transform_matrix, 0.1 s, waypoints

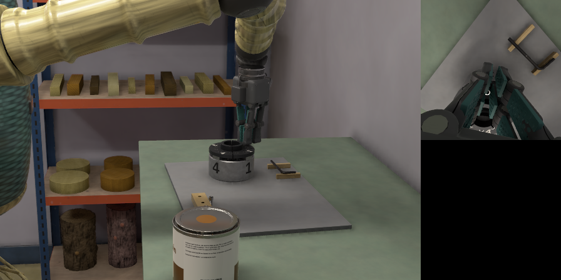R 705 108 95, 0 0 -100, 42 -91 0, 8. Base. Camera 300 -1291 517, 21 94 -29, 98 -21 2
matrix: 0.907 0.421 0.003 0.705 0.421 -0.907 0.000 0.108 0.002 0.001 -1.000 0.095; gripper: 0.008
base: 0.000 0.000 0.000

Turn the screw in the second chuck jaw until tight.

matrix: 0.958 0.285 0.002 0.706 0.285 -0.958 0.000 0.105 0.002 0.001 -1.000 0.096; gripper: 0.000
base: 0.001 0.000 0.000
